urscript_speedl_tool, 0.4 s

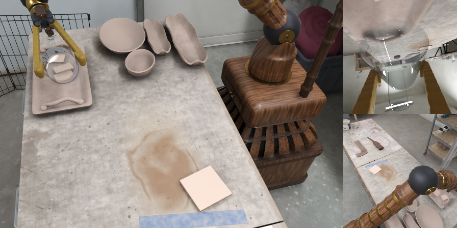R -334 682 837, 44 29 -85, 89 -3 45, 115. Camera 837, 2 73 68, 100 -3 0

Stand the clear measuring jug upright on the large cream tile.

speedl(in_tool([-0.062, 0.037, 0.058, 0.01, 0.43, 0.00]), a=5)
rq_move(62)
